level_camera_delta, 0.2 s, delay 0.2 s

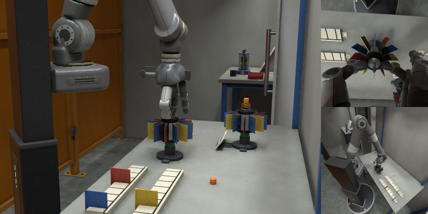R 32 296 1324, 0 100 0, 26 0 96, 31, tips 0 -29 158, 30 101 173, 0 25 161, -30 106 172. Base. Camera 1296, 0 20 98, 100 0 0

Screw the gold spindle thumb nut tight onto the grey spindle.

R502478503500497500510t500496500i500519487m500505499r500516488 B500500500
